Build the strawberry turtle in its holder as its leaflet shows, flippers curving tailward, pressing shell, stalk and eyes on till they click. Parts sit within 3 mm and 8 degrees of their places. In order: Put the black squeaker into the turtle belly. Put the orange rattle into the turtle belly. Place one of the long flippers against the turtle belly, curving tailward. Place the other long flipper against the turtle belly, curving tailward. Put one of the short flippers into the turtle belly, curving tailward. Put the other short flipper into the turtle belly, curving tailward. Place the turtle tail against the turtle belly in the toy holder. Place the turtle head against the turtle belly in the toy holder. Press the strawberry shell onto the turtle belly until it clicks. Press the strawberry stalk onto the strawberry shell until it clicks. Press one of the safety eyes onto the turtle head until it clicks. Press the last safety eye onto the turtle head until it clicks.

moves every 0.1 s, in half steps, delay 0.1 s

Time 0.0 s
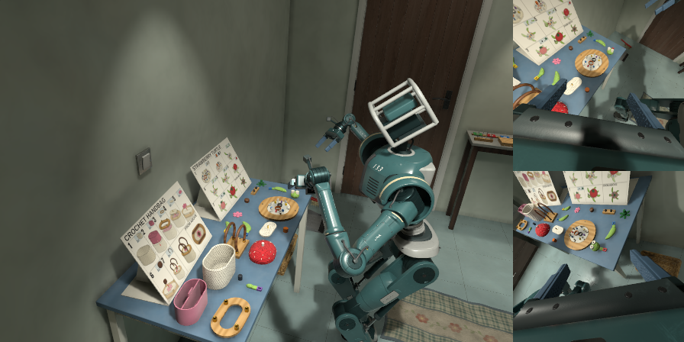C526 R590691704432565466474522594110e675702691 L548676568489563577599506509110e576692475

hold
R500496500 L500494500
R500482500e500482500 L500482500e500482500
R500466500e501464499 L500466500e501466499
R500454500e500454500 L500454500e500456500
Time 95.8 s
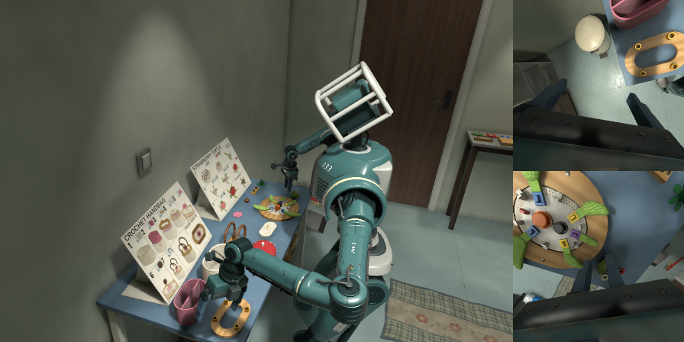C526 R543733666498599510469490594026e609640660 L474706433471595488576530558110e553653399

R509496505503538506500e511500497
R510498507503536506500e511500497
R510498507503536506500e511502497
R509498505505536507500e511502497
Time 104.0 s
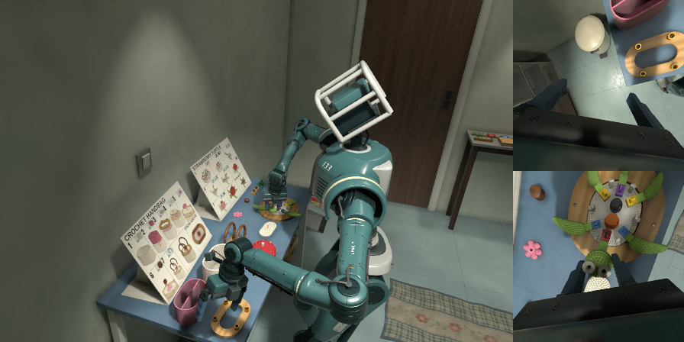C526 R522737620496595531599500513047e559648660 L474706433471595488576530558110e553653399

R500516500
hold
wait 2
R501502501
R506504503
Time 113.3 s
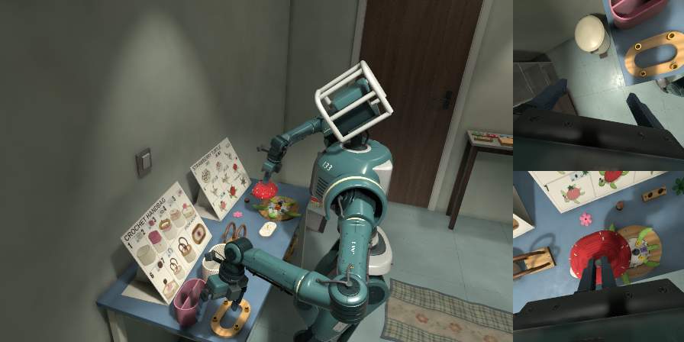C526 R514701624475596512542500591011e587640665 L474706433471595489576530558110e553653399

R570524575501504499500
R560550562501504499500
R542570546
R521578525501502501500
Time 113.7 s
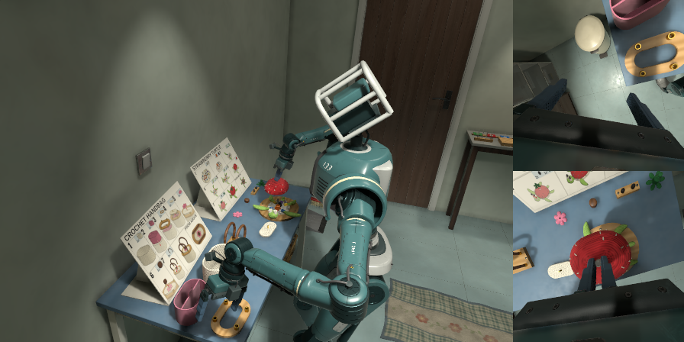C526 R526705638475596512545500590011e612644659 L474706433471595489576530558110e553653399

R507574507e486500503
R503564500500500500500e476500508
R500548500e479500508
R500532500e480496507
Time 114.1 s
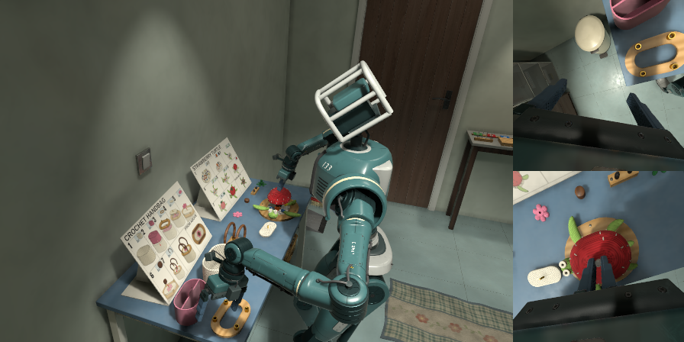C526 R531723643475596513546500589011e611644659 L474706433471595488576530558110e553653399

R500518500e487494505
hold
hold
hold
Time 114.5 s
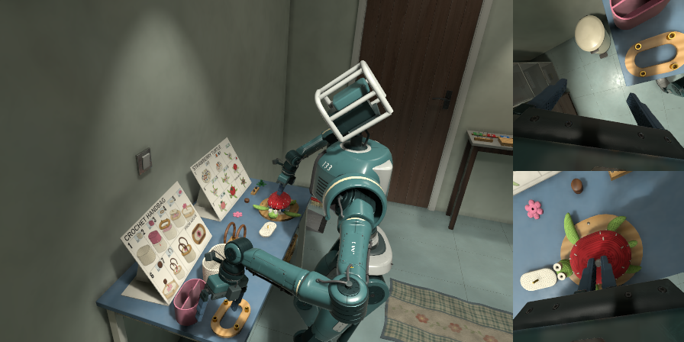C526 R531727643475596512546500589011e609643660 L474706433471595488576530558110e553653399

R499502499
R499506499
R497510500500498500500
R499508501
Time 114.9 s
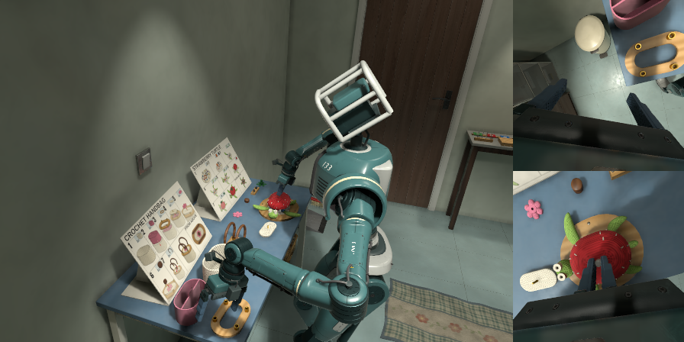C526 R530728643475596513546500589011e608643661 L474706433471595488576530558110e553653399

R500508500
R501508499e489494503
R501508499e486492503
R500508500
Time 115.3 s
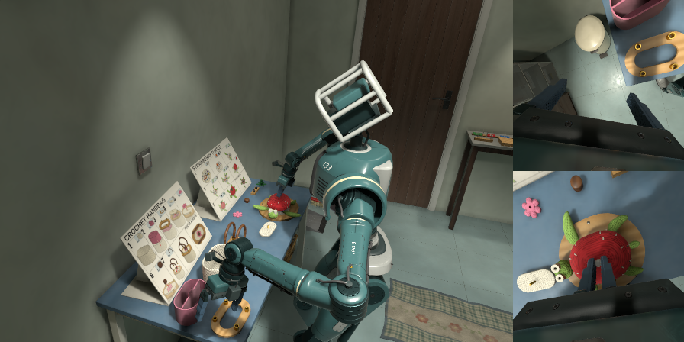C526 R530730643475596512545500589011e606642661 L474706433471595488576530558110e553653399

R500510500
R500510500
R500510500
R500508500
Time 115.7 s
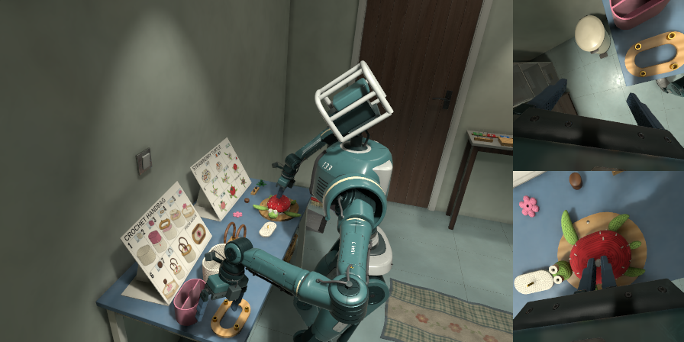C526 R530732643475596512545500589011e604642662 L474706433471595488576530558110e553653399

R500508500
R501512501
R501516501501500499500
R501520501
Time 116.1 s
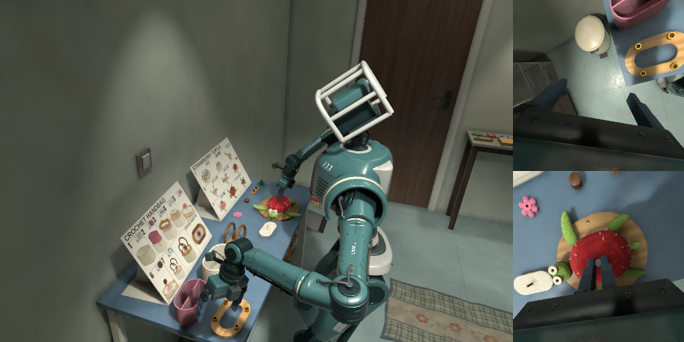C526 R530733643474596512545501589011e604641662 L474706433471595489576530558110e553653399

R501524501e480496507
R499502501500500500500
R500502500499500499500
hold
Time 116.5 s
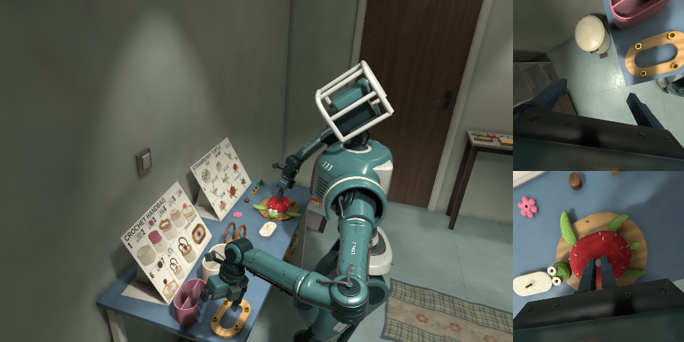C526 R530733643474596513545500589011e603641662 L474707433471595488576530558110e553653399

hold
hold
hold
R500502500499500499522
hold
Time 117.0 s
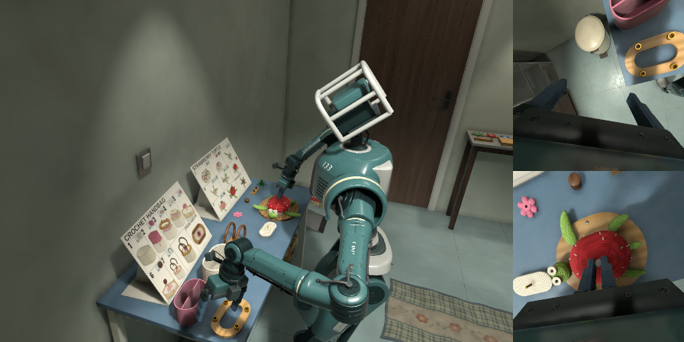C526 R530733643474596513545500589011e603641662 L474706433471595489576530558110e553653399

R501500499
hold
R500498500
R500488500
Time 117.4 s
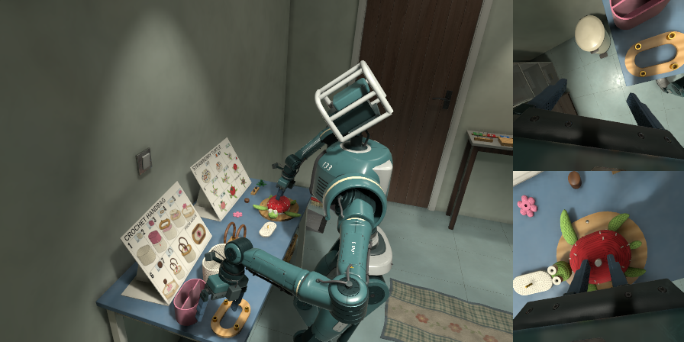C526 R530733643475596513545500589033e603641662 L474706433471595488576530558110e553653399

R499476501e521502495
R496458510e529504492
R493448523500504500500e531502490
R483462552501510501500e515500495
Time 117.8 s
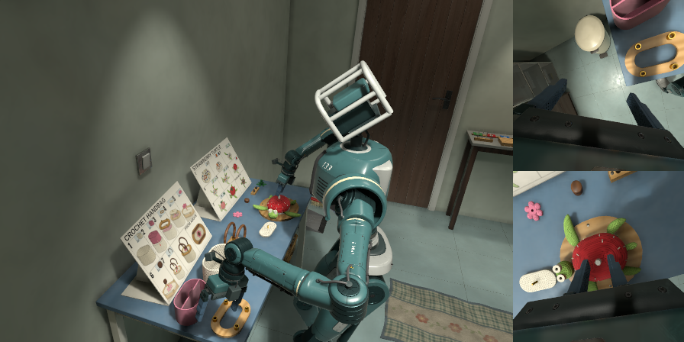C526 R530726644475596513546500589033e607641661 L474706433471595488576530558110e553653399

R474484582501514501500e497502500
R471504598501516501500e482504505
R469512596503518503500e475506507
R470514595504518504500
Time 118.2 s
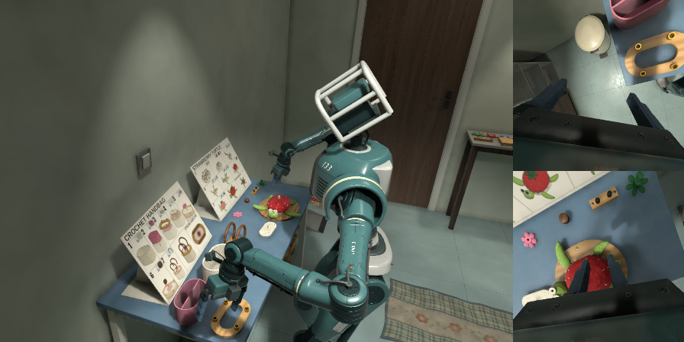C526 R524724661476596516555500584033e608641661 L474706433471595488576530558110e553653399

R471514598506516503500
R469516599503516503500
R469516596503516503500
R472516596504516504500
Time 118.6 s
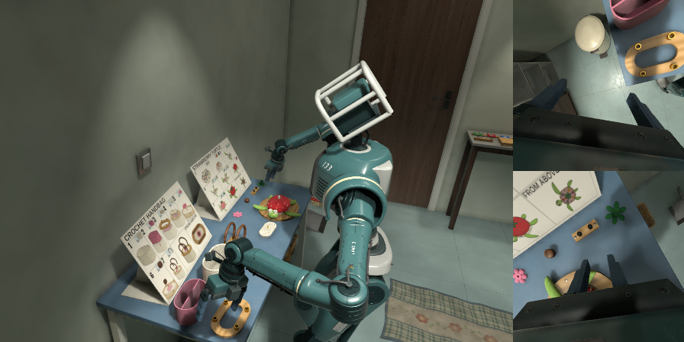C526 R517727682476595521565500576033e600642663 L474706433471595488576530558110e553653399

R473514592504516504500
R474514582503514503500
R478514572503512503500
R483514557503510503500
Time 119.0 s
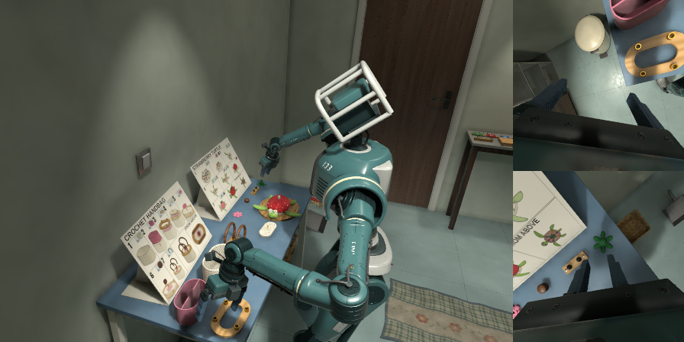C526 R511730701476594525573500568033e588642664 L474706433471595488576530558110e553653399

R488514543503508503500
R491514524
R498514509
R501510501
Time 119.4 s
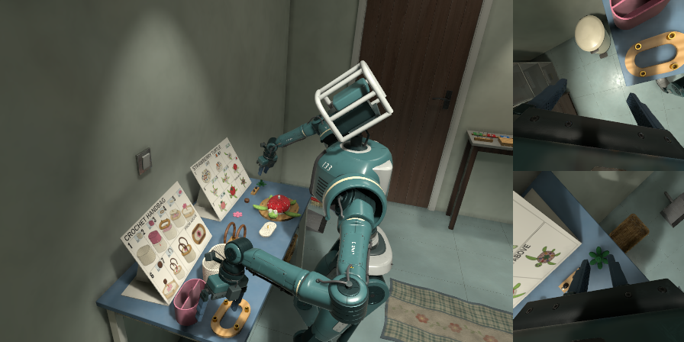C526 R509733708476593528576500565033e580643664 L474706433471595488576530558110e553653399

hold
hold
hold
R497506500
R496514499
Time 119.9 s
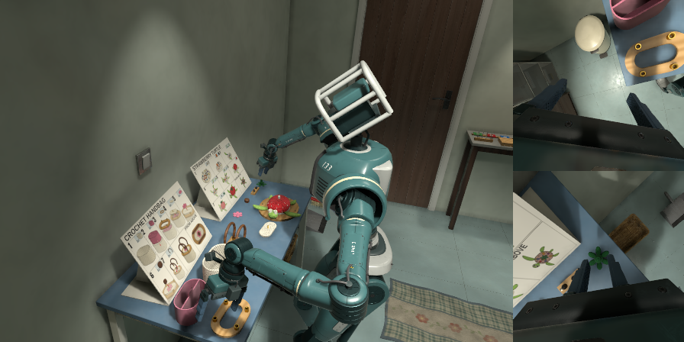C526 R509734709476593528576500565033e580643664 L474706433471595488576530558110e553653399

R496528499
R496536502503502500500
R496536502
R497528500
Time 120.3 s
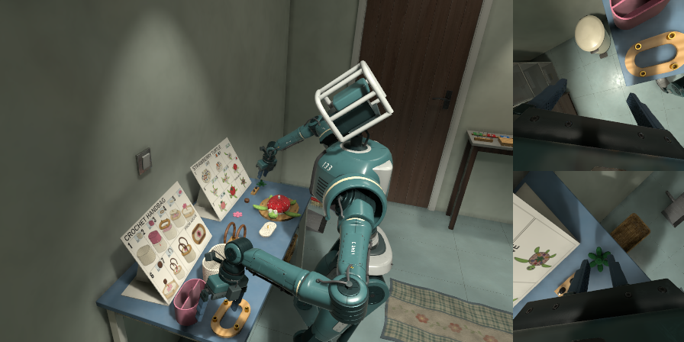C526 R508740708476593528576500564033e576645664 L474706433471595488576530558110e553653399

R500520500
R501512499
R500506500
hold
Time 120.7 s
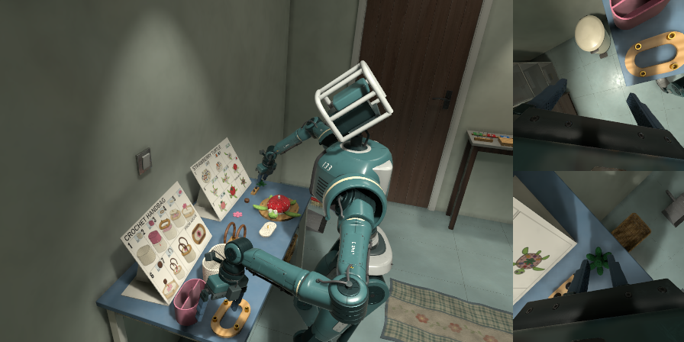C526 R508744708476593529577499564033e573646663 L474706433471595488576530558110e553653399

hold
hold
R500500500500500500468
hold
hold
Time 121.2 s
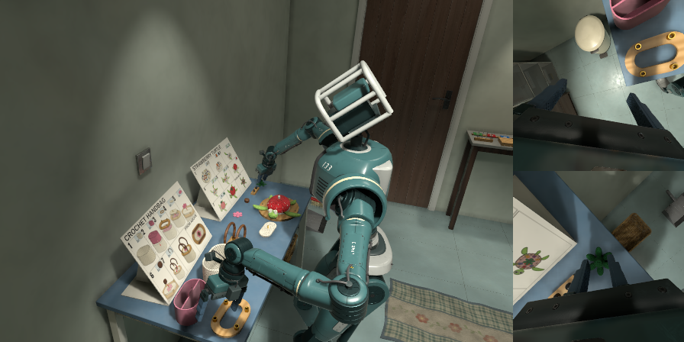C526 R508745708476593529577499564028e572647663 L474706433471595488576530558110e553653399

hold
hold
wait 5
R500492500
R500480500
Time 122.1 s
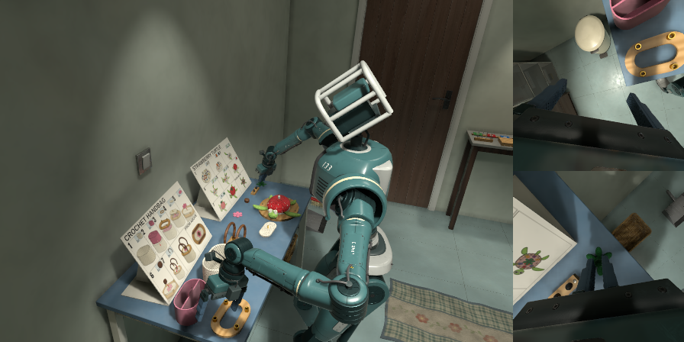C526 R508745708476593529577499564014e572647663 L474706433471595488576530558110e553653399

R502466491499504501500
R507452474497510500500
R518448451496518499500
R525456425494528497500
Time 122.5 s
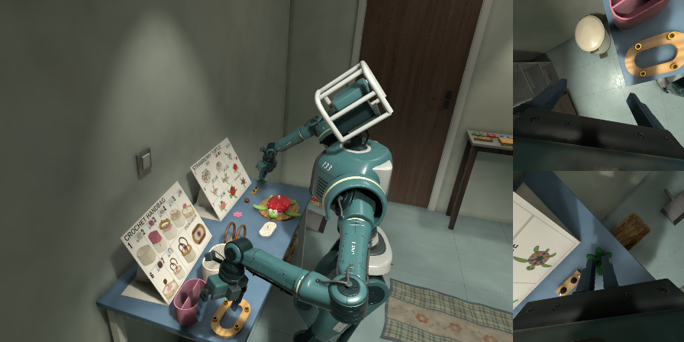C526 R509738706477593529579500562014e578644664 L474706433471595488576530558110e553653399

R530468411496536499500
R531474407497538497500
R532478405497538497500
R531478407499538499500
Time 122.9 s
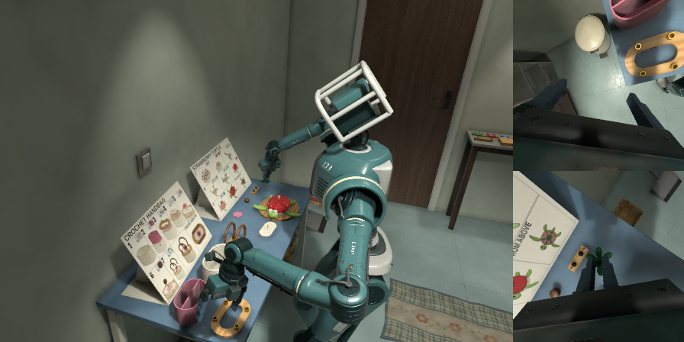C526 R515729689485594531591500541014e589642664 L474706433471595488576530558110e553653399

R532478405499538499500
R532478405499538499500
R532480405499538499500
R531480407501538499500
